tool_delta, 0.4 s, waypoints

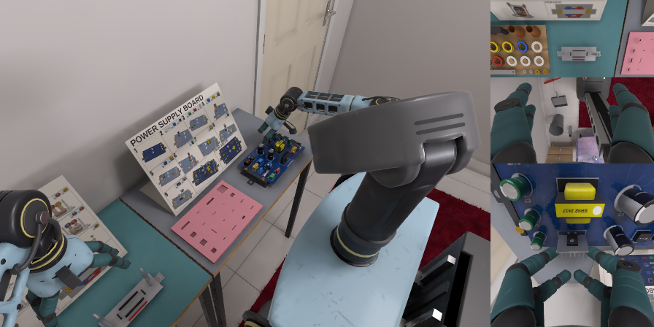R 99 742 863, -34 91 24, -60 -1 -80, 38, tips 19 -27 131, 19 28 131, -19 10 127, -19 -9 126. L -268 495 165, 0 100 0, 61 0 79, 112, tips 19 66 131, 19 -66 131, -19 -66 131, -19 66 131. Base. Camera 814, 1 73 68, 100 -2 0

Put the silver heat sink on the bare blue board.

R501500502500500500502t500498500i500502500m500502500r500498500 L500500500500500500500 B500500500
